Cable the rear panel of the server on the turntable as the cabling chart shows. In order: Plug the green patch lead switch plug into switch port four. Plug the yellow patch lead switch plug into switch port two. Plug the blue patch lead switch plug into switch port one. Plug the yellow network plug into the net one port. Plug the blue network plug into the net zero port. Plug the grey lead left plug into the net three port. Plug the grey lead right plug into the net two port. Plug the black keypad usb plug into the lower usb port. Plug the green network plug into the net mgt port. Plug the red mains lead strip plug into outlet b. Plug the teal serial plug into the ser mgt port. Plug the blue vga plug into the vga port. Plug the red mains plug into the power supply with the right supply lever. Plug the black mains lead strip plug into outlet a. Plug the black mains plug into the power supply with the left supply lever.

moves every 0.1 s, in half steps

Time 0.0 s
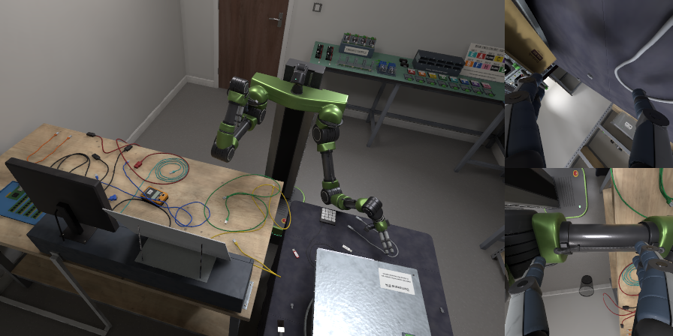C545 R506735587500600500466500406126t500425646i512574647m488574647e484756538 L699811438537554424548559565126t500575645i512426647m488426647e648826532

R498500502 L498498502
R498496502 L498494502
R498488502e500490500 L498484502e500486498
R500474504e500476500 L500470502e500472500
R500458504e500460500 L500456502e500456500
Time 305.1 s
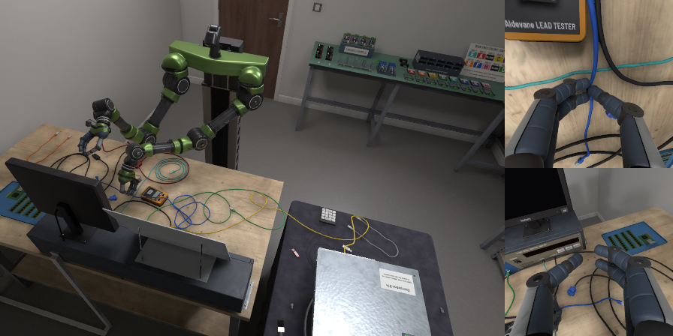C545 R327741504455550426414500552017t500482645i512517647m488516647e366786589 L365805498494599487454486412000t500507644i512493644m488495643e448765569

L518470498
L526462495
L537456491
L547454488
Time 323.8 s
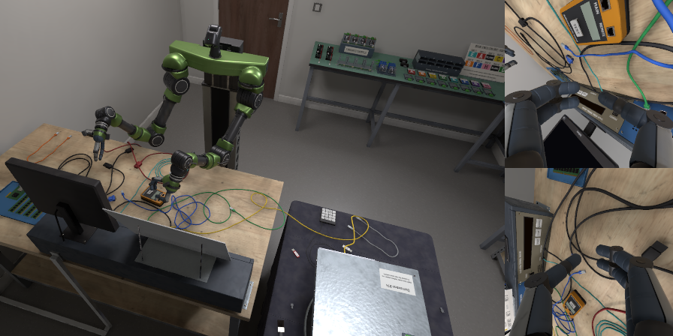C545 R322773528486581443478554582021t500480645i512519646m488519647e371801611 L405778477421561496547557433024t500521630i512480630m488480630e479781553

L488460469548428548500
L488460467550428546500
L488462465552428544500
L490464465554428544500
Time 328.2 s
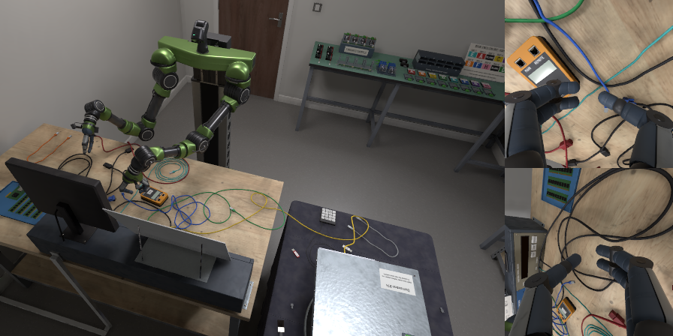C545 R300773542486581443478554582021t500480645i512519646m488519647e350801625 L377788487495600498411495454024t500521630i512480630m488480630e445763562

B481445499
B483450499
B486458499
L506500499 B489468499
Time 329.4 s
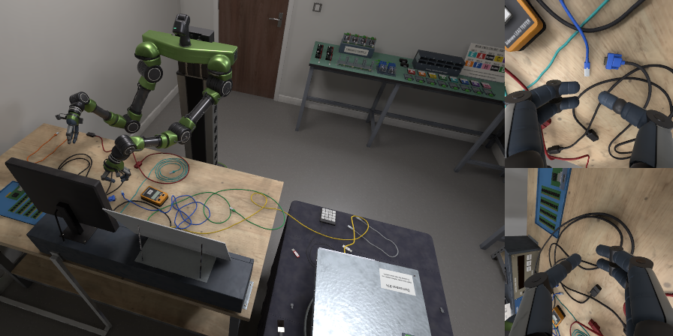C545 R276773557486581443479554582021t500480645i512519646m488519647e326801640 L353789502495600498411495455024t500521630i512480630m488480630e421763577

hold
L508526503
R502498502 L509548507
L509548507
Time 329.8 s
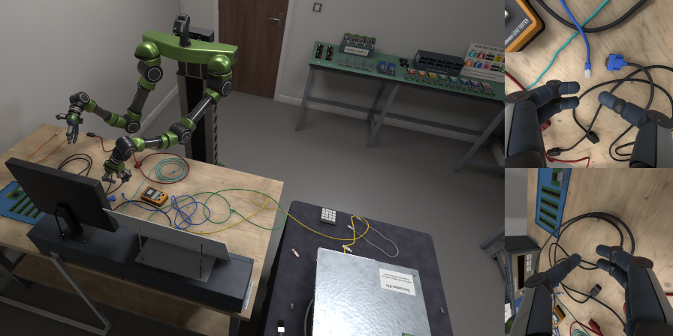C545 R276773557485581443478554582021t500480645i512519646m488519647e326801640 L354792502495600498411495455024t500521630i512480630m488480630e421765577

L507530505
hold
hold
hold
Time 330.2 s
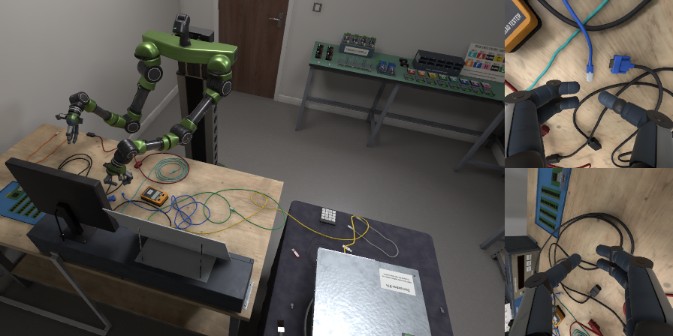C545 R276773557485581443479554582021t500480645i512519646m488519647e326801640 L354796503495600498411495455024t500521630i512480630m488480630e422767578

hold
L502518498498498500500
L503538494498494500500
L503558490500492500500
L503564490500492500500
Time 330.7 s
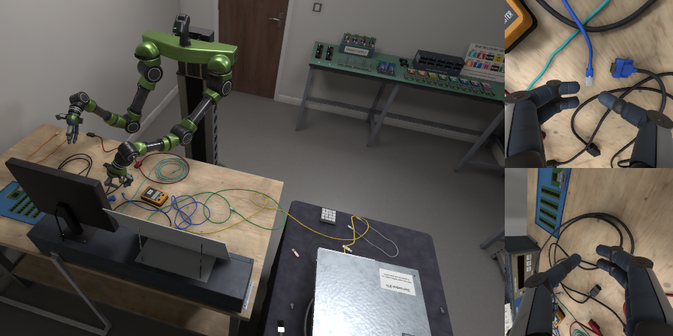C545 R276773557485581443479554582021t500480645i512519646m488519647e326801640 L354800502495600497412495453024t500521630i512480630m488480630e423768579

L503556492
L504544498
L504530500
L502524502
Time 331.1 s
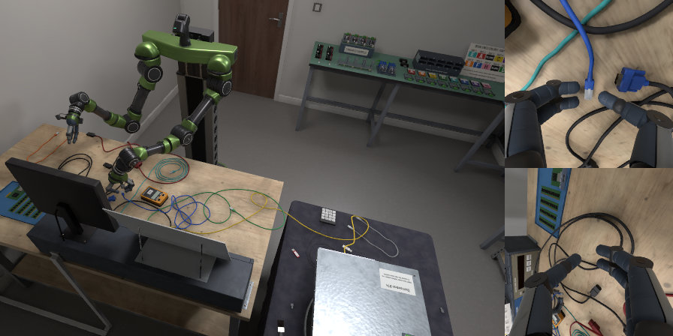C545 R276773557485581443479554582021t500480645i512519646m488519647e326801640 L354808501496600498413495451024t500521630i512480630m488480630e423769579

L502516502
L502512502
hold
L502504502
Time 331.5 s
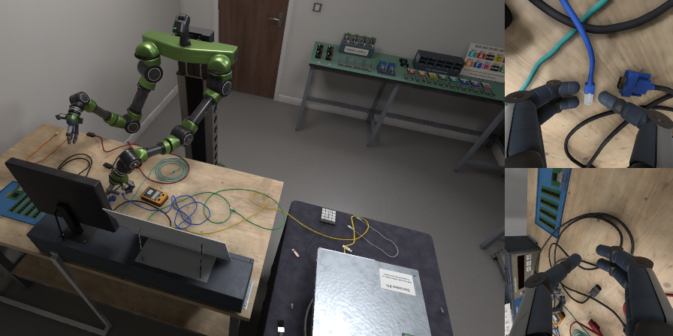C545 R276773557485581443479554582021t500480645i512519646m488519647e326801640 L354811501495600497413495451024t500521630i512480630m488480630e424770580

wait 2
Lt500496500i500504501m500504501
Lt500495500
Lt500495500i500505500m500505500
Lt500495500i500505500m500505500
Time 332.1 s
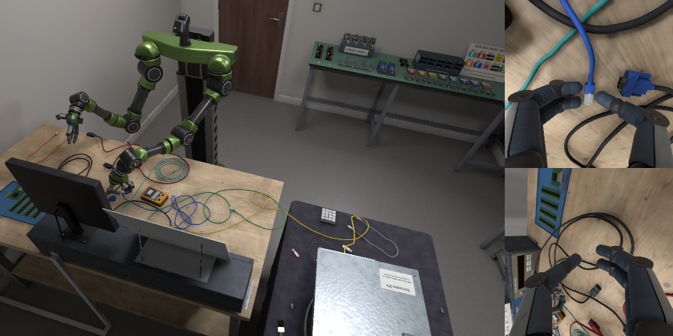C545 R276773557485581443479554582021t500480645i512519646m488519647e326801640 L354811501495600497413495451015t500517629i512484630m488484630e423770579

Lt500495500i500505500m500505500
Lt500495500i500505500m500505500
Lt500499500i500501500m500500501
Lt500495497i500503498m500503498
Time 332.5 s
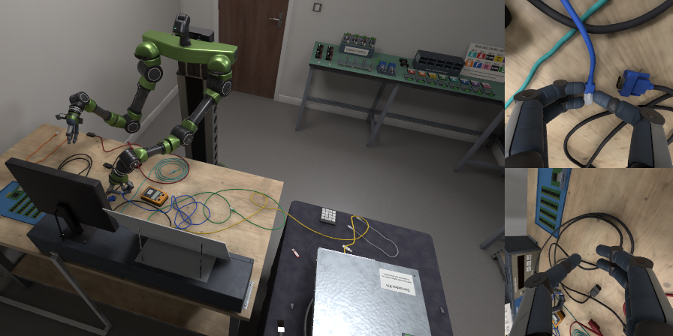C545 R276773557485581443479554582021t500480645i512519646m488519647e326801640 L354811500495600497413494451009t500514630i512487631m488487631e423770579

Lt500491494i500507496m500507496
Lt500487491i500510494m500509494
Lt500488492i500509495m500509495
Li500510495
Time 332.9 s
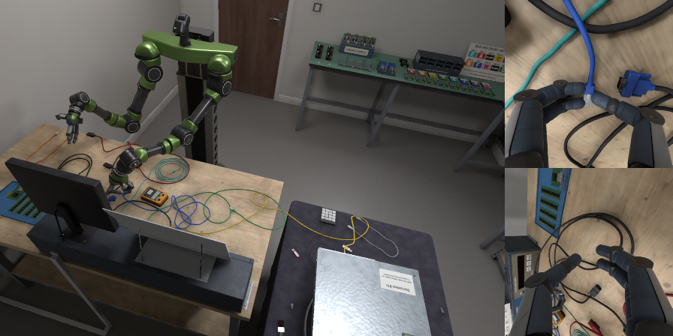C545 R276773557485581443479554582021t500480645i512519646m488519647e326801640 L354811501495600497413495451007t500512627i512488630m488488630e423770580

Lt500489494m500509496
hold
hold
Rt500503499i500498499m500497499 L504470503
R504498501t500513495i500490497m500489496 L504438503
